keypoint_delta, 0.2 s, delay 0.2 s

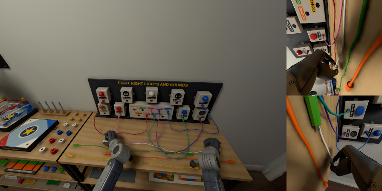R 440 603 339, 80 59 5, 0 -8 100, 0, tips 13 35 124, 16 57 125, 7 44 65, -10 41 58, -21 40 53. L -243 604 396, -80 58 15, -14 7 -99, 0, tips 13 -37 124, 17 -59 126, 7 -44 65, -10 -41 58, -21 -40 53. Base. Camera 626, 0 54 84, 100 0 0

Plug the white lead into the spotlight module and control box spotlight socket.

R465435487495499550488500541t502506498i501494498m500501499r499503499l500501498 L536453492500488540509491537t502494499i500507498m500499498r499498500l500499499 B500500500
